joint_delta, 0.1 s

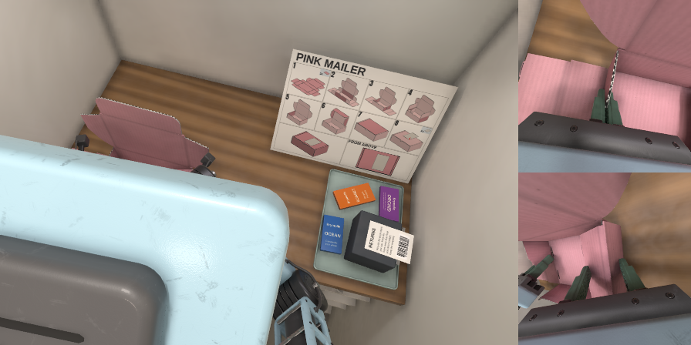R joints 40 8 -47 91 32 -80 59, 466 19 54, 28 37 -89, -10 -91 -41, 52. L joints 26 17 -20 94 18 -76 8, 523 221 22, 49 -10 -87, -21 -98 0, 2. Torso joints 519. Base. Camera 117 -156 915, 44 -4 -90, 5 -100 6

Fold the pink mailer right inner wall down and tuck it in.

R506493486493478487512494 L501500499498506500496501 B500500500
